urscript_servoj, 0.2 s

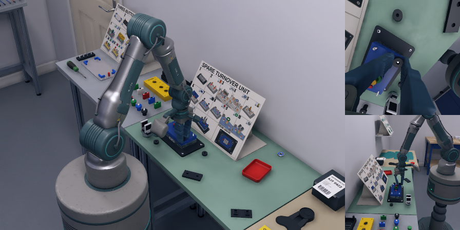R joints -1 32 127 1 22 -92, 453 10 926, 0 1 -100, -100 -3 0, 22. Torso joints 260. Base. Camera -745 -1081 2218, 59 56 -58, 68 -74 -2
servoj([-0.0183, 0.5553, 2.2116, 0.0219, 0.3769, -1.6074])
rq_move(193)
set_torso([0.260])
set_base([0.000, 0.000, 0.0000])

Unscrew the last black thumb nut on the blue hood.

servoj([-0.0081, 0.5570, 2.2080, 0.0001, 0.3757, -2.1200])
rq_move(254)
set_base([0.000, 0.000, -0.0001])
